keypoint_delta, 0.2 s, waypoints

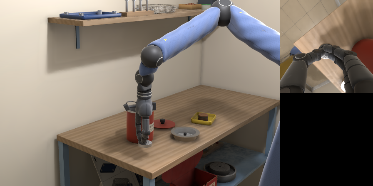R 21 621 1500, 0 100 2, -19 -2 98, 0, tips 0 -13 176, 15 0 171, -15 15 177. Base. Camera 708, 0 27 96, 100 -1 0

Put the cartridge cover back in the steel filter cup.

R494417545502499496504499505t500505498i500500500m500494498 B500500500
